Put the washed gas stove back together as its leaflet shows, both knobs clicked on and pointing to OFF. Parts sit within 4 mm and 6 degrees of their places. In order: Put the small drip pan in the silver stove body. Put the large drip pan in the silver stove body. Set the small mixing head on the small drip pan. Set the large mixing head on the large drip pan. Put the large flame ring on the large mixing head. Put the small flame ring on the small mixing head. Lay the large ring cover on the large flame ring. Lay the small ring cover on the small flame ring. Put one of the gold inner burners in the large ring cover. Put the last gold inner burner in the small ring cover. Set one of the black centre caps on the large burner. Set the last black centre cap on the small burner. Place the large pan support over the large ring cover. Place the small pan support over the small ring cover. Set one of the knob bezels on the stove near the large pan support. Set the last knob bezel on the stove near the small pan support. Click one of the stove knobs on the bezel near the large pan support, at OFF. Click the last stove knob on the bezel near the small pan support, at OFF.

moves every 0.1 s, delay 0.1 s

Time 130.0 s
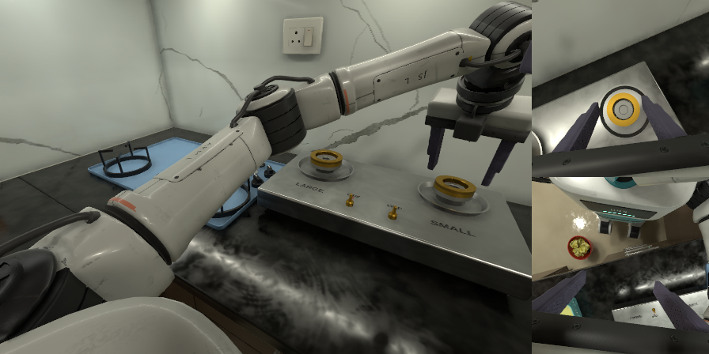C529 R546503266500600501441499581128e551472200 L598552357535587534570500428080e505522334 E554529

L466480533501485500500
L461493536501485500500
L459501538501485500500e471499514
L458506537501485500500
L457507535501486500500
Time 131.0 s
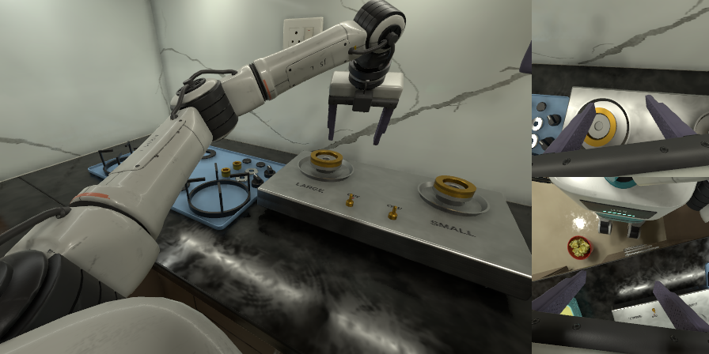C529 R546503266499600501441499581128e552471200 L553552395514585550596500472094e476524346 E554529

L455508531501490500500
L455508531501491500500
L454507530501492500500
L454507529501492500500
L454507528501493500500
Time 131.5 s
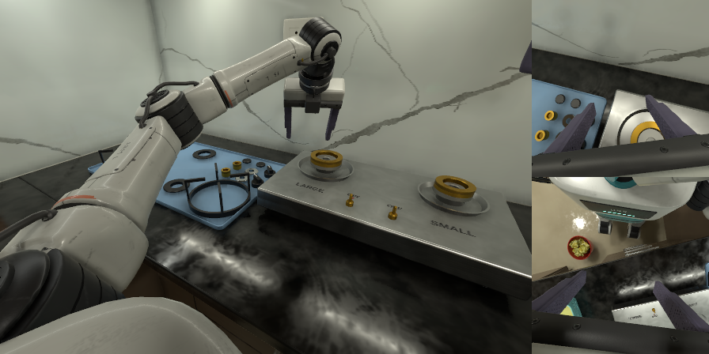C529 R546503266500600501441499581128e552471200 L527556412506585553599500489094e460528348 E554529

L454507528501493500500
L453507527501494500500
L453507526501495500500
L452507526501495500500
L452507525501496501500
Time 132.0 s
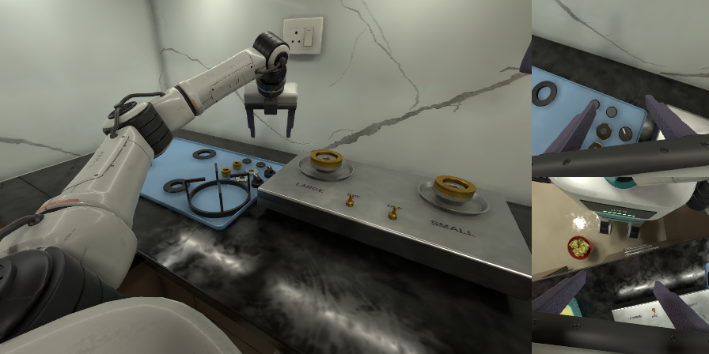C529 R546503266500600501441499581128e552471200 L501560427501584554600499500094e447533347 E554529

L452507524501497501500
L451507523501498500500
L451507523501498500500
L451507522
L451507521502499500500
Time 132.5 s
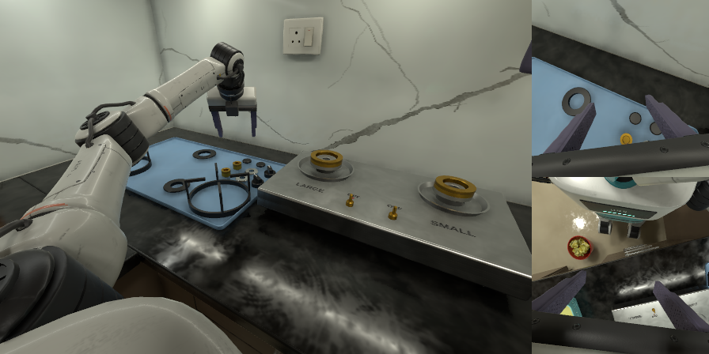C529 R546503266500600501441499581128e552471200 L474564440498583555600500504094e437536344 E554529

L451507520502500500500
L451510520
L455513518501501500500
L466519513
L479522508501501501500
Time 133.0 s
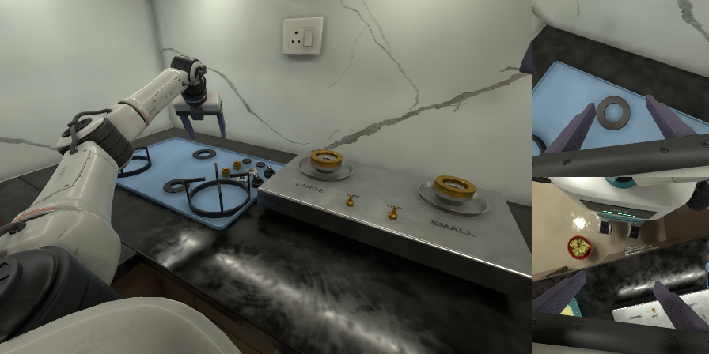C529 R546503266500600501441499581128e552471200 L450571449499582557600499503094e432538342 E554529

L490515504
L497505501501500500500
hold
hold
L501509500
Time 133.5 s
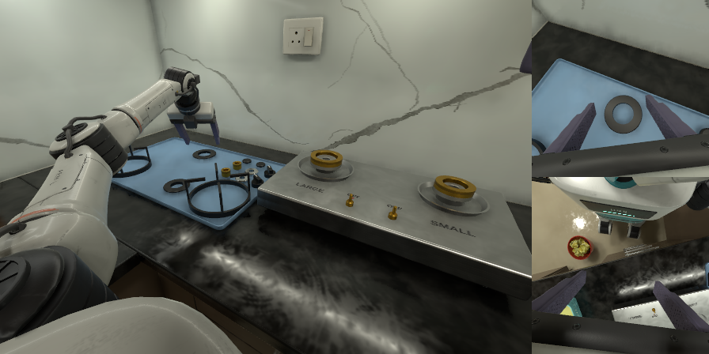C529 R546503266500600501441499581128e552472200 L447575450499582558600500502094e430539341 E554529

L501519499
L500521499
L500517500
L500511500
L500507500
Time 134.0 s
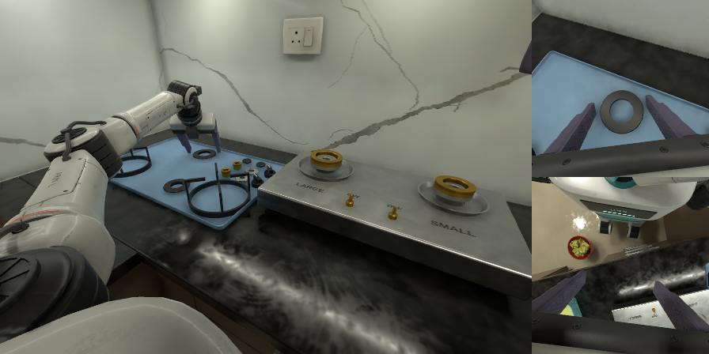C529 R546503266500600501441499581128e552471200 L447584450499582558600500502094e427541340 E554529

L500504500
hold
hold
L500499500500500500460
L500499500500500500460
L500500500500500500460
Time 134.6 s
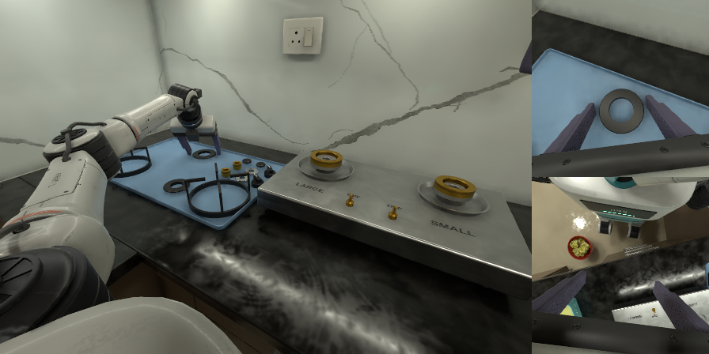C529 R546503266500600501441499581128e552471200 L447585450499582558600500502093e427541340 E554529

L500500500500500500460
L500500500500500500490
L500500500500500500490
L500500500500500500490
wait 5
L504486498
L510472494
L524469485
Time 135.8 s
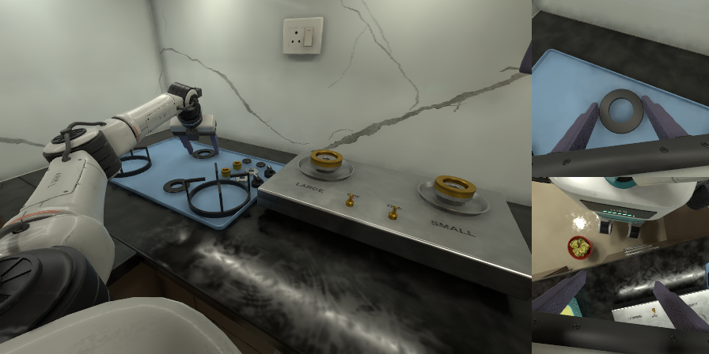C529 R546503266500600500441499581128e552471200 L448581449499582558600500502082e428540340 E554529

L536475477
L542481473
L545485472
L546486472
L546487472
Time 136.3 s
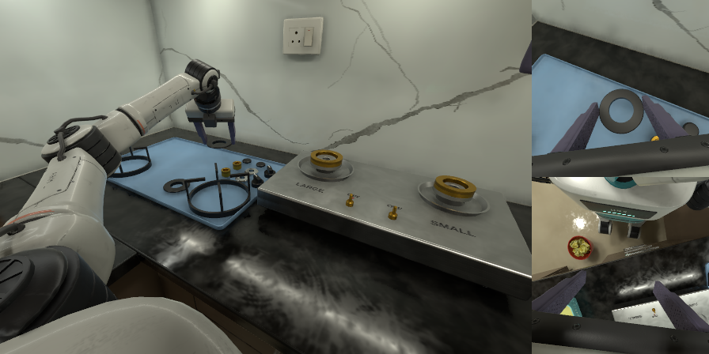C529 R546503266500600500441499581128e552472200 L469569437498581558600500502082e429540341 E554529

L545487471
L546487471
L546487472
L545487472e524490508
L545486472
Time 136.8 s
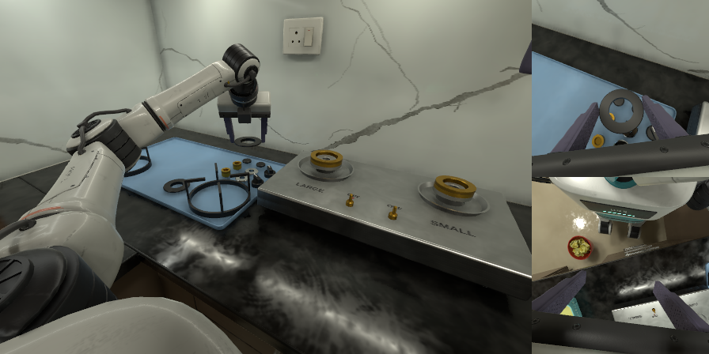C529 R546503266500600500441499581128e552471200 L494562421499582558600500502082e439537345 E554529

L545486471
L545487471
L545487472
L545487472
L545487472
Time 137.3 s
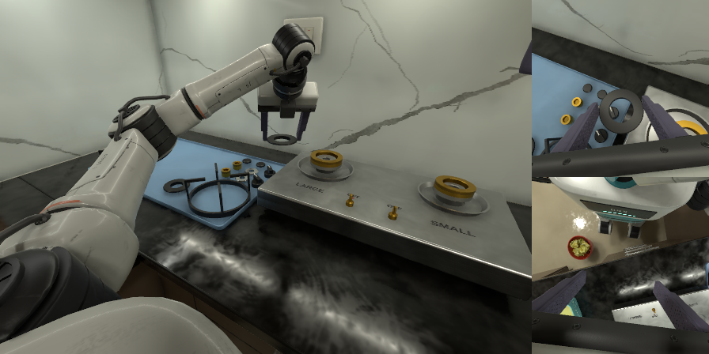C529 R546503266500600500441499581128e552471200 L519554405498582558600500502082e457532348 E554529

L545489472e537485498
L543493473e535487496
L533505479e527499498
L521516487e515507500
L509514494e503503500
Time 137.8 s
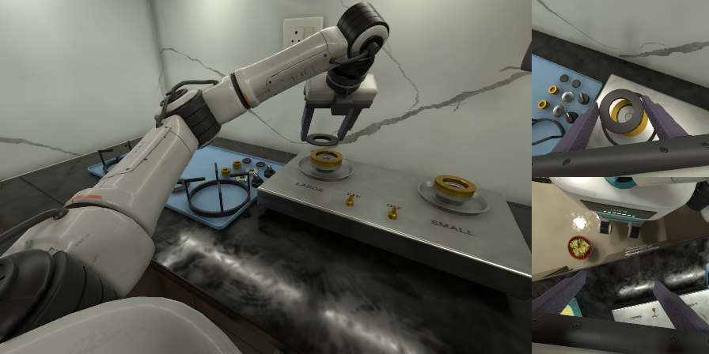C529 R546503266500600501441499581128e551471200 L540553392498582558600501502082e473529347 E554529

Le500500500
hold
hold
hold
hold
L500504500
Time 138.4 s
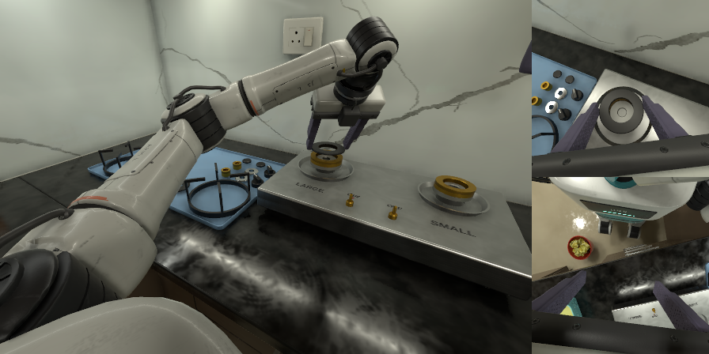C529 R546503266500600500441499581128e552471200 L542555391499582558600500502082e473529347 E554529

L500509500
L500509500
L500507500
L500506500
L500505500
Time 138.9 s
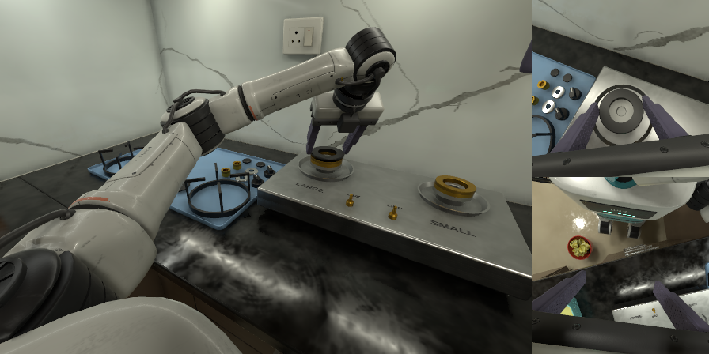C529 R546503266500600501441499581128e552471200 L542559391499582558600500502082e472531348 E554529

L500503500
hold
hold
L500502500500500500514
hold
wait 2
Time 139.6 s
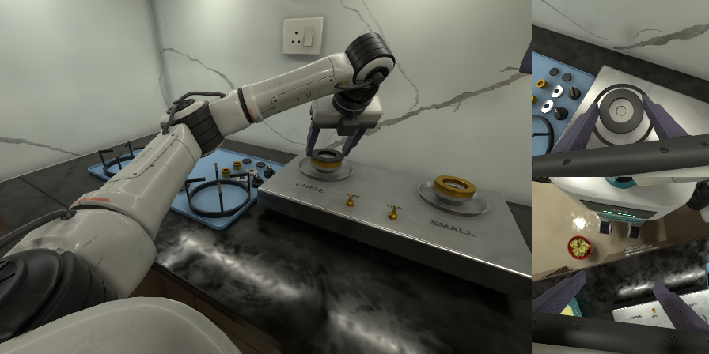C529 R546503266500600501441499581128e552472200 L542560391499582558600500502096e472531348 E554529

hold
hold
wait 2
L496486500500503500500
L491474500500508500487
L481476500499513500500
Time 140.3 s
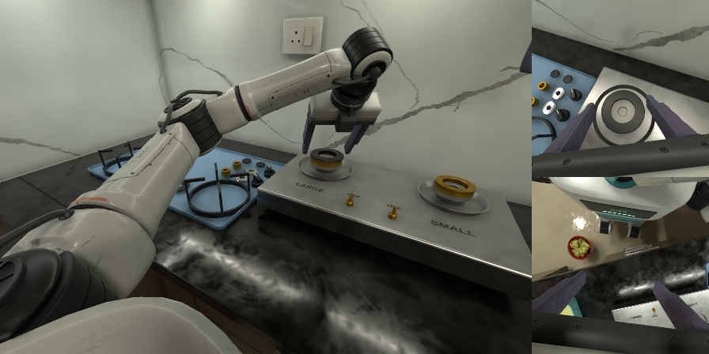C529 R546503266500600501441499581128e551471200 L540555391502582558600500496096e470529348 E554529

L471488501499516500500
L465497502500518500500
L463501502500518500500
L461504501499518500500
L458506501499518500500
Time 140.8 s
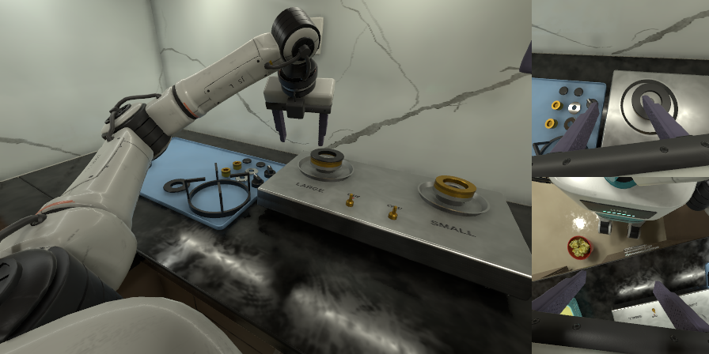C529 R546503266499600501441499581128e552472200 L521552392521582554593500464083e442534346 E554529

L454506501500518500500
L452506501500518500500
L450506501499517500500
L449506501499515501500
L448506501500513501500
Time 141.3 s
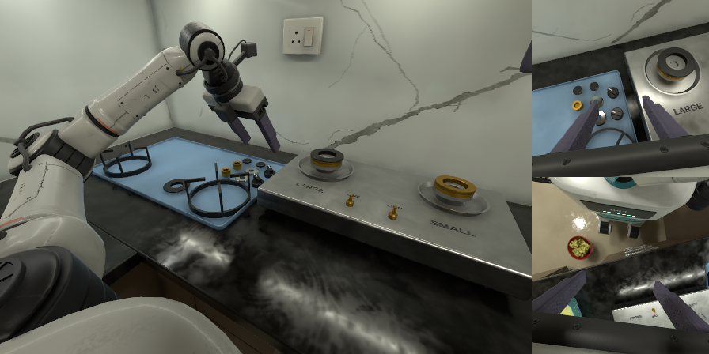C529 R546503266499600501441499581128e552472200 L495556392537582544576500436083e415542332 E554529

L448506501500511500500e471513472
L448507502499509500500e477514476
L448507502499507501500
L447507502500505501500
L447506502500503500500
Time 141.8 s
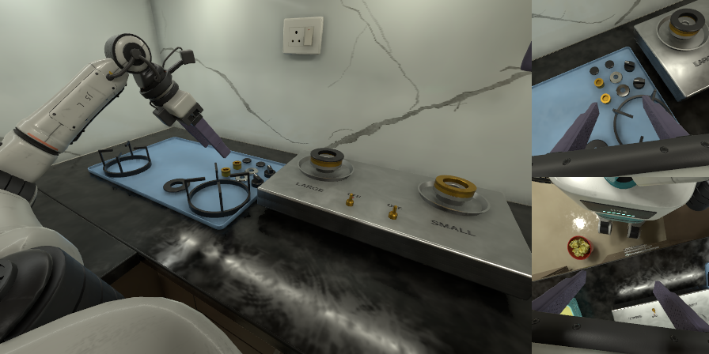C529 R546502266499600501441499581128e551472200 L466559393544582537565500424083e401548318 E554529

L448509502e488509481
L452513502500499501500e490509483
L464519501e491509483
L477523501500498501500e493508486
L489515501
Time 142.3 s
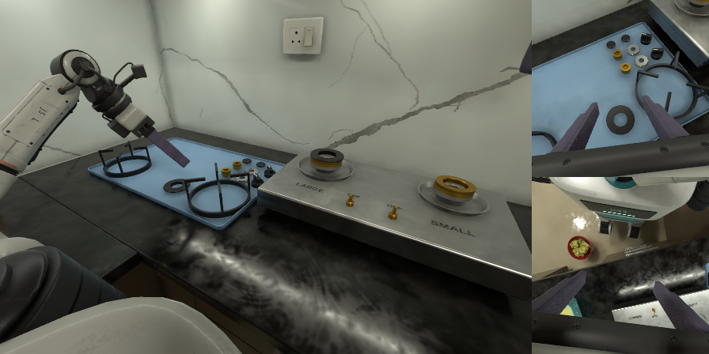C529 R546503266500600501441499581128e552471200 L443568394544582538565500424083e396553308 E554529

L497505500
hold
hold
L500511501
L499521501
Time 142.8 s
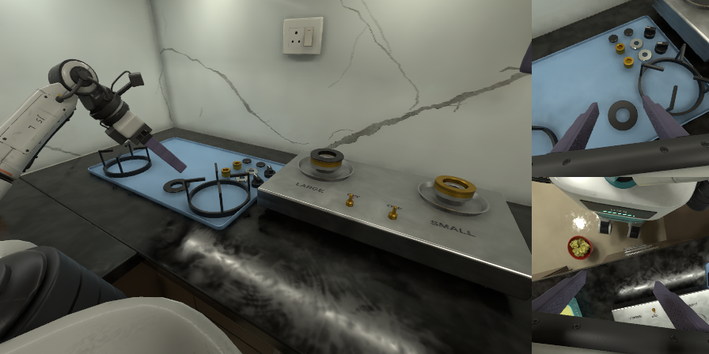C529 R546503266500600501441499581128e552471200 L443571394543582538566500425083e395554307 E554529

L499525500
L500524500
L500521500e499509494
L499517500e499508494
L500512500
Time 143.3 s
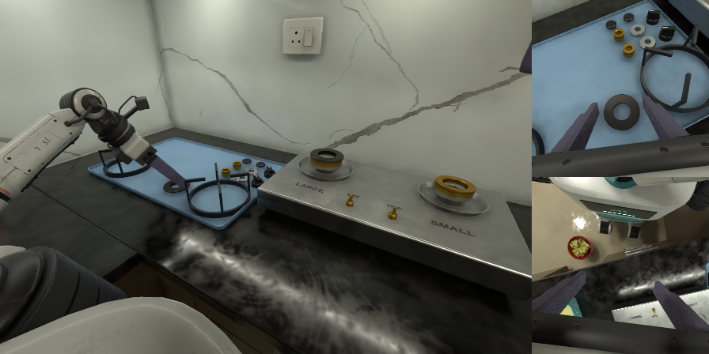C529 R546503266500600501441499581128e552471200 L442583394543582538566500425083e394558302 E554529

L500508500
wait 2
L500500500500500500460
L500500500500500500460
L500500500500500500460
hold
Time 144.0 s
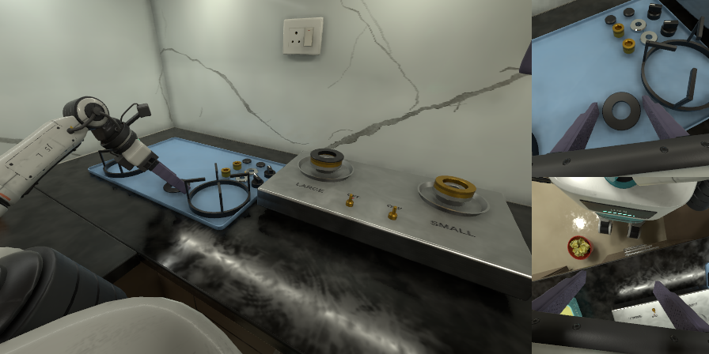C529 R546503266500600501441499581128e552471200 L442585394543582538566500425083e393558302 E554529

L500500500500500500460
L500500500500500500490
L500500500500500500490
L500500500500500500490
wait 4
L501484500
L502467499
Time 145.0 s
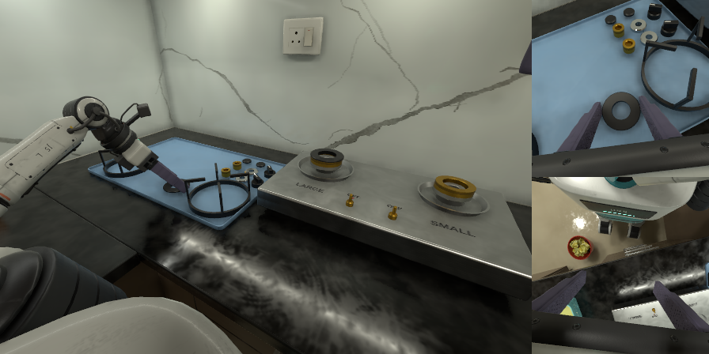C529 R546503266500600500441499581128e552471200 L443582394543582538566500425071e394557302 E554529

L505455498e506489517
L510450497e509487522
L518449496e511484524
L525452495e514485526
L531457493e516487526
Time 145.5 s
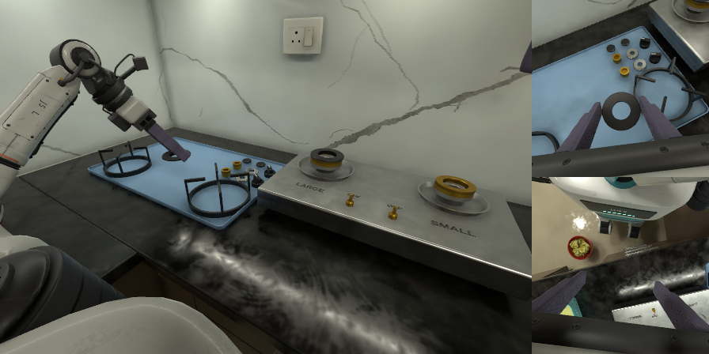C529 R546503266500600500441499581128e552472200 L450556392543582538566500425071e399549314 E554529

L537463491e518487526
L544470489e519488525
L548475489e522489525
L550481488
L551486487
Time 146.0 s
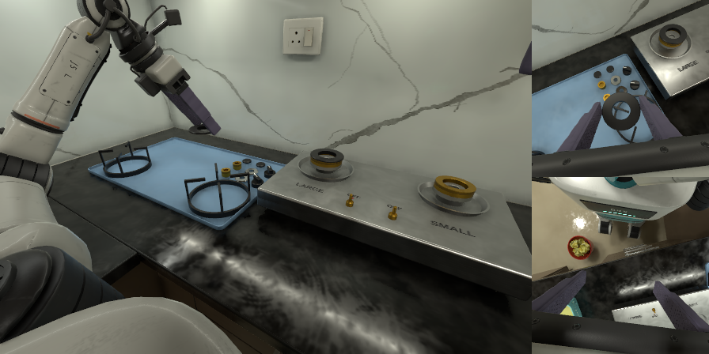C529 R546503266500600500441499581128e552471200 L474540386543582538566501425071e410543328 E554529

L552490487
L552493488
L553497488
L553499487
L553501487
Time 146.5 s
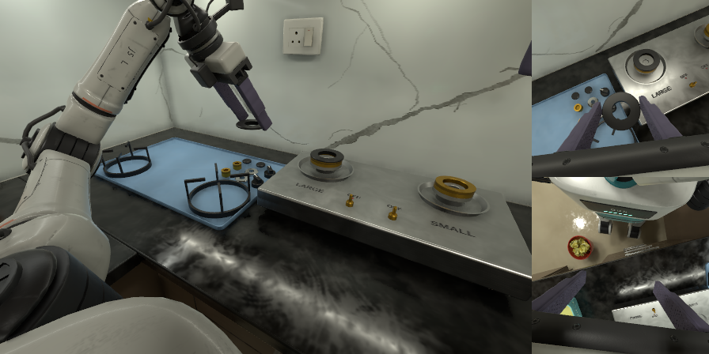C529 R546503266500600500441499581128e552471200 L503537379543582538566501425071e426537339 E554529

L553503487
L553504487
L553505487
L552505487e536491509
L552506487
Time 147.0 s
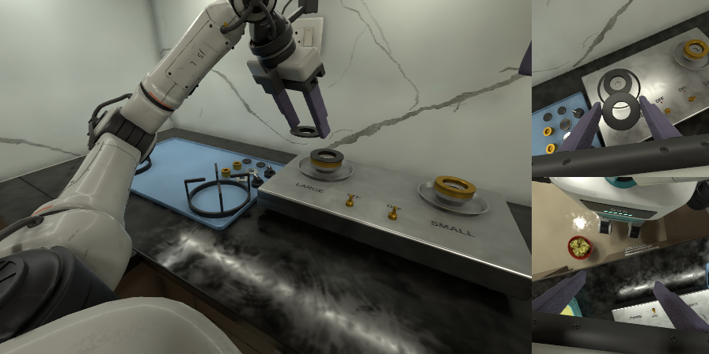C529 R546503266500600501441499581128e551471200 L532540372542582538566500425071e446533346 E554529

L552505487
L553506487
L553506487
L552506487
L552505487
